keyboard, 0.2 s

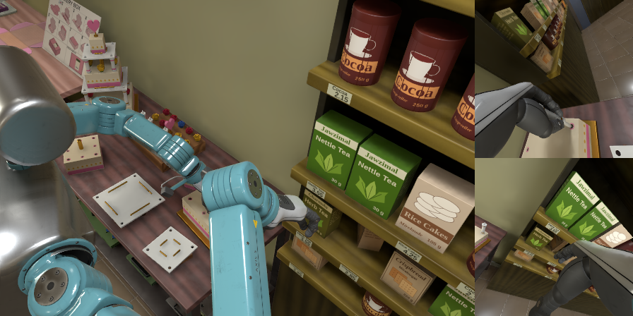R 95 610 440, 0 100 0, 90 0 44, 96, tips 15 -12 123, 21 106 124, 4 106 125. L -23 867 698, 3 100 1, -98 3 21, 4, tips 15 -37 124, 24 -55 125, 6 -57 125. Base. Camera 1007, 2 68 73, 100 -3 0

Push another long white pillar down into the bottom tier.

L> f7 x4
